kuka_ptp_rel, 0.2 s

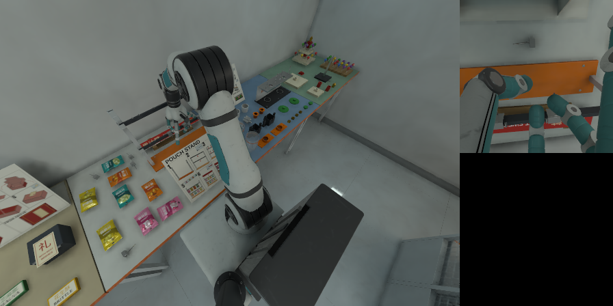R joints 9 26 96 7 62 -48, 593 -58 261, -6 12 -99, 82 57 2, 25, tips 0 -20 147, 105 -34 136, 12 17 147, -12 17 147, -112 -36 130. Torso joints 708. Base. Camera -4 137 863, 42 -39 -82, -68 -73 0

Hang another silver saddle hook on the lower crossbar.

PTP_REL {A1 -0.19, A2 0.60, A3 -1.28, A4 -2.79, A5 3.81, A6 -14.37}
GRIP(25.6)
